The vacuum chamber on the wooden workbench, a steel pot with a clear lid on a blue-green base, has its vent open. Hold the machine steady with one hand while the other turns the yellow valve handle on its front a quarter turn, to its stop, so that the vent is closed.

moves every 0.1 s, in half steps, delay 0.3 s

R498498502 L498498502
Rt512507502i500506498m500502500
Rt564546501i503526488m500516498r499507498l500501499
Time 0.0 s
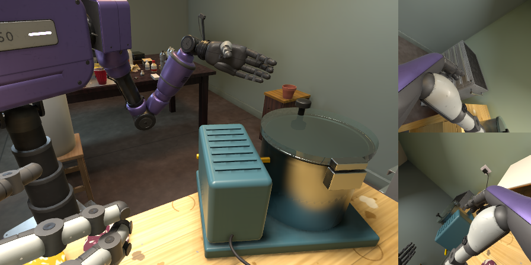C529 R454562314551510585586496449168t526482716i537682718m507683719r478684713l451681680e272601271 L552552492530502405408476470168t526518716i537318718m507317719r478316713l451319680e423642552

Rt601598477i507551469m500540492r498521493l495508495
Rt588642441i509559458m501560479r494551474l489517488
Rt518650418i507542466m501563465r493551471l482532473
Rt469607436i503520481m501535476r494542469l484529473
Rt467550470i501507492m500518484r497516486
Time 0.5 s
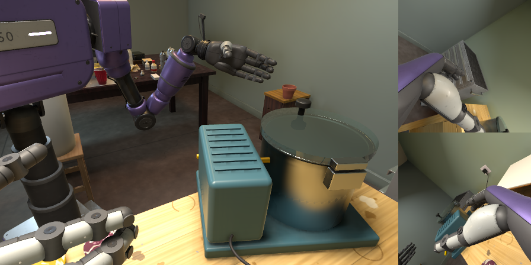C529 R454562314551510585586497449153t591524717i540705709m507702717r477692711l451680681e272601271 L552552492530502405408476470168t526518716i537318718m507317719r478316713l451319680e423642553

Rt483513494i502506493m500504496l495510488
Rt495492512i503492506m500463524r501478517l497506492
Rt486480523i504470523m500362529r506397535l504458526
Rt472469527i505467524m501314463r511329485l520382518
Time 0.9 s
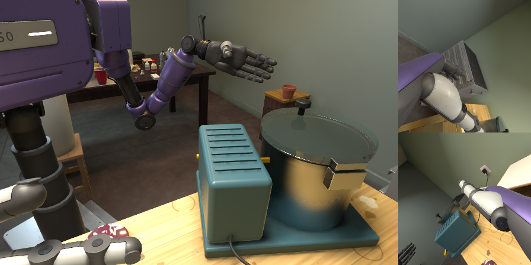C529 R454562314551510585586497449049t606676633i546742680m508760686r470748676l433710656e272601271 L552552492530502405408476470168t526518716i537318718m507317719r478316713l451319680e423642552

Rt460473519i503467519m502358401r511349413l530356459
Rt469481508i501477511m501444403r506423400l521401418
Rt484489503i499484507l513472426
Rt497495499i499493503m500502489
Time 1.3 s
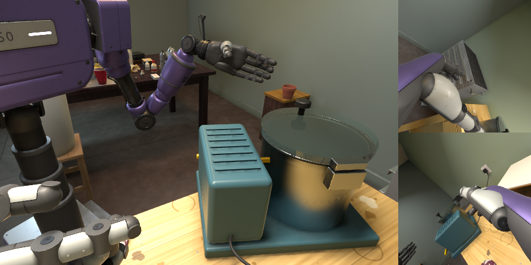C529 R454562314551510586586496449000t588658657i550716701m508625711r477641709l440662683e273601271 L552552492530502405408476470168t526518716i537318718m507317719r478316713l451319680e423642552

Rt500496502r500502491l502503491 Lt500499500i500501500m500501500r500501500l500501500
R494500506t500497501r500500496 L496500496502502496500t500491501i500509501m500509500r500509500l500506504
R489504513502502502500t500498501m500500499r500501496l500500499 L493498486504506492500t500488501i500514501m500512500r500512500l500508504
R483508519506504504500t499499500r500501498 L491498474507510488500t500484501i500514500m500512500r500512500
